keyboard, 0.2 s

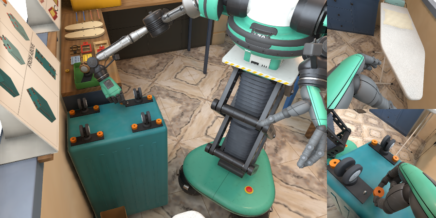R -213 819 942, 21 97 14, 55 0 -84, 11, tips 15 28 124, 15 62 125, 7 45 63, -10 43 56, -22 42 51. L 260 458 381, -67 70 -23, -51 -21 84, 96, tips 15 12 123, 21 -106 124, 4 -106 125, -13 -107 122, -28 -104 102. Base. Camera 1568, -1 68 73, 100 2 0

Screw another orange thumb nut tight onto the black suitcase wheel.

R> d2 w2 x11
